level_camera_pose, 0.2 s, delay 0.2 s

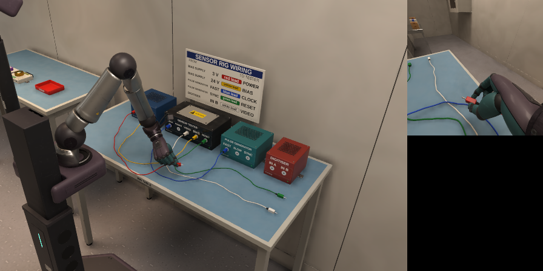R -94 986 1342, 57 82 2, 4 0 -100, 3, tips 15 33 124, 16 57 125, 6 45 64, -10 42 57, -22 42 52. Base. Camera 1077, 2 53 85, 100 -3 0
R477747586557582502504500400003t500500500i500500500m500500500r500500500l500500500 B500500500

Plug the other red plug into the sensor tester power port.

R471746609553582520536500407000t501506498i501494498l501499500
